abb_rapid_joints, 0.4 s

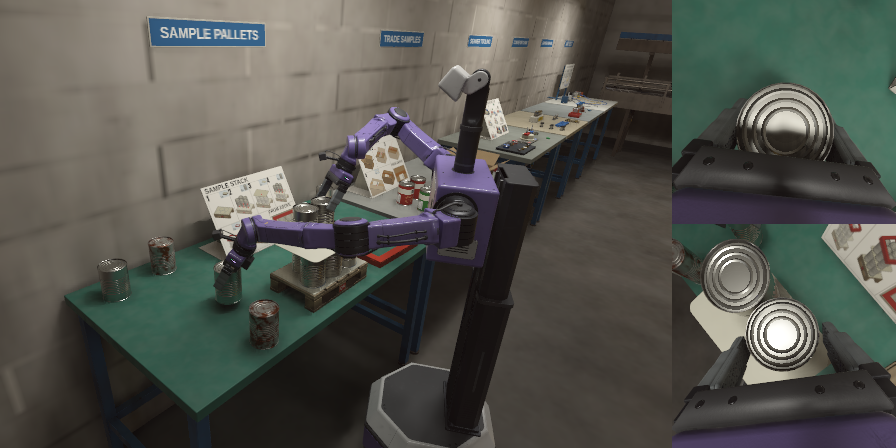R joints 123 33 74 115 -65 -74 -110, 481 -10 291, 39 25 -89, 54 -84 0, 94. L joints 88 30 75 57 -81 -59 -133, 739 250 97, 47 -2 -88, -3 -100 0, 89. Torso joints 725. Base. Camera 217 1337 847, 15 -89 -42, -98 -19 6
T_ROB_R: MoveAbsJ [122.5,33.0,74.2,114.8,-64.6,-73.5,-109.7], vmax, fine, tool0;
T_ROB_R: g_MoveTo 94.0;
T_ROB_L: MoveAbsJ [87.9,30.4,74.9,57.0,-81.4,-58.7,-133.0], vmax, fine, tool0;
T_ROB_L: g_MoveTo 89.4;
Set_torso [724.5];
Set_base [0.0,0.0,0.0];

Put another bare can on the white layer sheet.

T_ROB_R: MoveAbsJ [127.7,44.9,75.1,120.3,-57.2,-78.8,-114.9], vmax, fine, tool0;
T_ROB_L: MoveAbsJ [99.0,45.2,74.6,83.9,-81.5,-69.1,-121.3], vmax, fine, tool0;
T_ROB_L: g_MoveTo 79.2;
Set_base [0.1,0.0,0.0];
